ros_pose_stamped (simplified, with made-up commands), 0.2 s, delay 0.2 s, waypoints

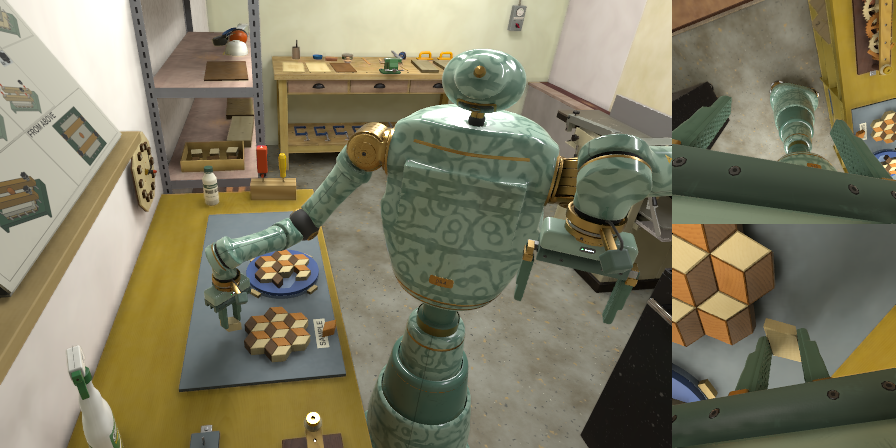R 338 -499 77, 0 0 -100, 95 -32 0, 29. L 482 200 502, 0 0 -100, 0 -100 0, 110. Base. Camera 1087 69 935, -80 -30 -52, -37 93 4
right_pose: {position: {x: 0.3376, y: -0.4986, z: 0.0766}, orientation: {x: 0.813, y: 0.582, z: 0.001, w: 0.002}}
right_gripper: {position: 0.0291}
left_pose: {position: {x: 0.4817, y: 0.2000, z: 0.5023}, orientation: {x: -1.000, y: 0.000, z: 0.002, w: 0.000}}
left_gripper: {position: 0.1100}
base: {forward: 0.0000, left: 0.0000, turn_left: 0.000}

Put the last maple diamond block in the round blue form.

right_pose: {position: {x: 0.2531, y: -0.4829, z: 0.1004}, orientation: {x: 0.718, y: 0.697, z: 0.002, w: 0.001}}
right_gripper: {position: 0.0217}
left_pose: {position: {x: 0.4812, y: 0.2001, z: 0.5024}, orientation: {x: -1.000, y: 0.000, z: 0.000, w: 0.000}}
base: {forward: 0.0001, left: 0.0000, turn_left: 0.000}
